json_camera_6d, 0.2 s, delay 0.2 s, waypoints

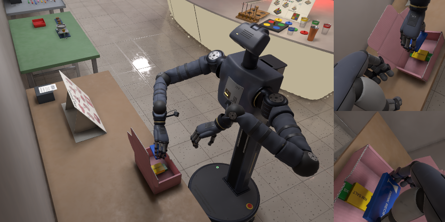R -41 201 1464, -30 81 50, 39 59 -71, 92, tips 16 -8 124, 21 101 126, 3 99 126, -12 95 122, -28 97 106. L 162 139 1248, -2 77 63, 99 10 -9, 40, tips 15 -20 124, 21 -75 126, 4 -75 126, -12 -75 122, -27 -77 109. Base. Camera 2045, 3 -77 -64
{"right": {"position": [-0.041, 0.201, 1.464], "rotation": [0.868, 0.015, 0.496, 0.395, 0.586, -0.707], "gripper": 0.092, "thumb": [0.016, -0.008, 0.124], "index": [0.021, 0.101, 0.126], "middle": [0.003, 0.099, 0.126], "ring": [-0.012, 0.095, 0.122], "little": [-0.028, 0.097, 0.106]}, "left": {"position": [0.162, 0.139, 1.248], "rotation": [0.130, -0.627, 0.768, 0.991, 0.101, -0.086], "gripper": 0.040, "thumb": [0.015, -0.020, 0.124], "index": [0.021, -0.075, 0.126], "middle": [0.004, -0.075, 0.126], "ring": [-0.012, -0.075, 0.122], "little": [-0.027, -0.077, 0.109]}, "base": [0.000, 0.000, 0.000]}

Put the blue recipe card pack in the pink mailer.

{"right": {"position": [-0.048, 0.236, 1.464], "rotation": [0.822, -0.006, 0.569, 0.468, 0.575, -0.671], "gripper": 0.078, "thumb": [0.016, 0.008, 0.127], "index": [0.021, 0.094, 0.128], "middle": [0.004, 0.092, 0.125], "ring": [-0.012, 0.095, 0.122], "little": [-0.028, 0.097, 0.106]}, "left": {"position": [0.162, 0.139, 1.249], "rotation": [0.135, -0.627, 0.767, 0.991, 0.105, -0.089], "gripper": 0.040, "thumb": [0.015, -0.020, 0.124], "index": [0.021, -0.074, 0.126], "middle": [0.004, -0.075, 0.126], "ring": [-0.012, -0.075, 0.122], "little": [-0.027, -0.077, 0.109]}, "base": [-0.001, 0.000, 0.000]}
